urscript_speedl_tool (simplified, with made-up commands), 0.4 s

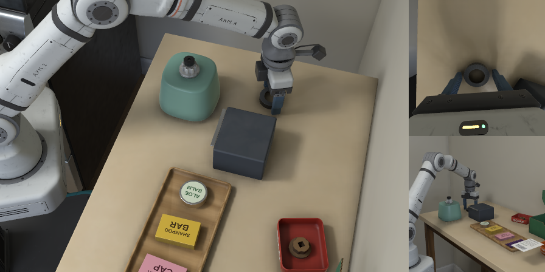R 163 1062 857, 0 100 1, 15 1 -99, 72. Camera 1077, 0 82 57, 100 0 0

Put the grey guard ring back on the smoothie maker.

speedl(in_tool([0.000, 0.000, 0.001, 0.00, 0.00, 0.00]), a=5)
rq_move(182)
